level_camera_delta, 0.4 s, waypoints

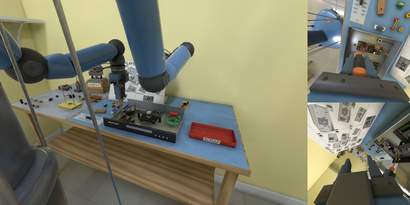R 7 194 815, -68 60 43, 11 66 -74, 50. L -165 273 655, 0 100 0, 29 0 96, 30. Base. Camera 436, 0 43 90, 100 -1 0

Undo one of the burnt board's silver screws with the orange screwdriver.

R500500501 L501504500500396500471 B500500500
